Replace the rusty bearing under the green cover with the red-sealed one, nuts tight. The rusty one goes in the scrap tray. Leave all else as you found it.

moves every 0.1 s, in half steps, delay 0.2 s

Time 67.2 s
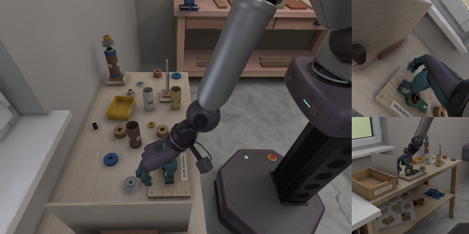C544 R489633321500600500403500477035t523523624i523573625m506573625r490540566l478539559e543501356

R512498510500508500500t494495501
R511498512500508500500t492496501
R510498516500508500500t492498500
R506498519500508500500t491500500
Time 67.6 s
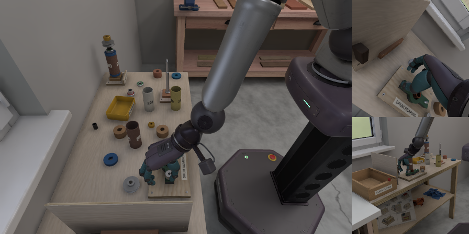C544 R491633322500600500402500481040t521517625i523573625m506573625r490540566l478539559e544501355

R502498520500508500500t491502499
R498498521500508502500t492503499
R496498519500508502500t493506499
R492498518500508502500t495508499
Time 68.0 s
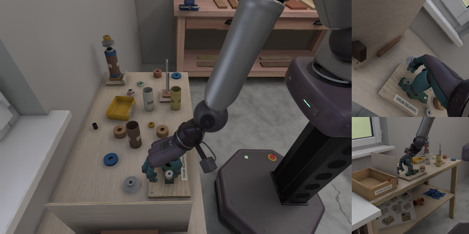C544 R492633324500600500401500486044t515513625i523573625m506573625r490540566l478539559e545500355

R489498517500508500500t497510499
R488498513500508500500t499511498
R487496507500508500500t502512498
R486496503500508500500t504511499
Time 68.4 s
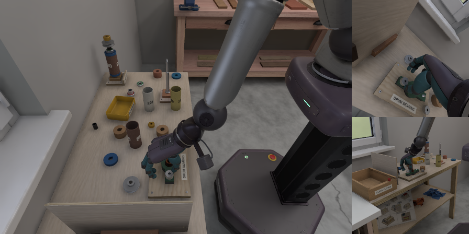C544 R491633327500600500400500490041t509516624i523573625m506573625r490540566l478539559e545500355

R484496501498508502500t506510499
R487496497498508500500t507508499
R489496494498508500500t509506500
R492496490500508500500t509503500
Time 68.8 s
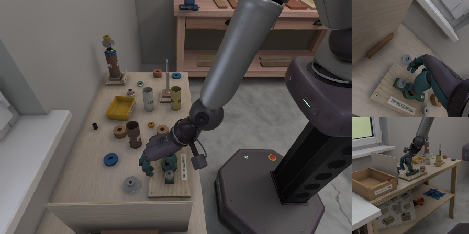C544 R489633328500600500400500495033t509525623i523573625m506573625r490540566l478539559e545501353

R494498489500508500500t509500501
R497498486500508500500t508497501
R501498485500508500500t508494502
R505498487500508500500t506492502
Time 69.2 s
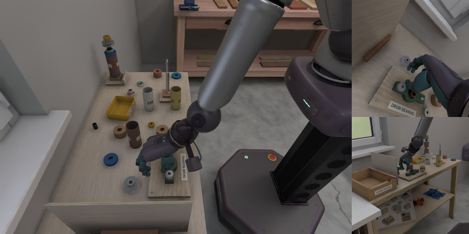C544 R487633326500600500400500499028t515530623i523573625m506573625r490540566l478539559e546501349

R506500489500508500500t503491502
R510500490500508500500t501490501
R512500491500508500500t500488501
R515500493500508500500t498487501
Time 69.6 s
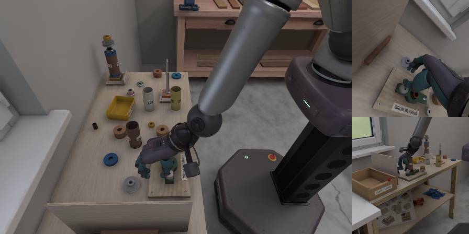C544 R487632324500600500400500504029t520528624i523573625m506573625r490540566l478539559e547501345

R518500496500508500500t496486502
R517498503500508500500t494488501
R518500506500508500500t492490501
R516500509500508500500t491493500
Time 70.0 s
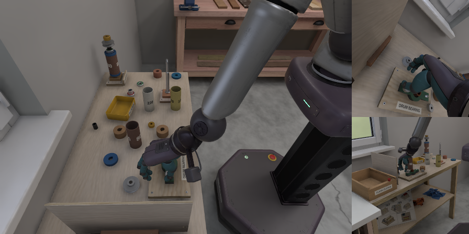C544 R489632323500600500400500508038t521520625i523573625m506573625r490540566l478539559e549501343

R515500511500508500500t491496500
R511500514500508500500t492500500
R508498517500508500500t493504500
R506498517500508500500t495506499
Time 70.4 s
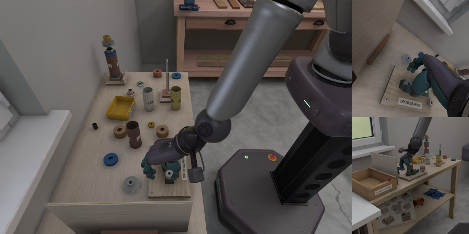C544 R491632324500600500401500513046t515512625i523573625m506573625r490540566l478539559e550500343

R504498518500508500500t496508499
R500498518500508500500t498509499
R497498517500508500500t499510499
R494498518500508500500t501511499
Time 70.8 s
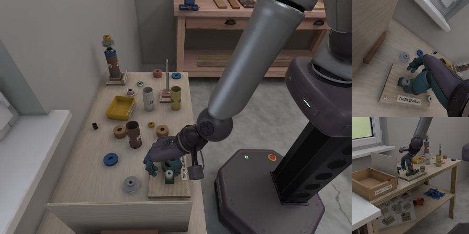C544 R492633326500600500402500517044t511513625i523573625m506573625r490540566l478539559e550500343

R491496514500508500500t502512499
R488496513500508502500t504512499
R488496509500508502500t505513499
R486496503500508502500t507512498
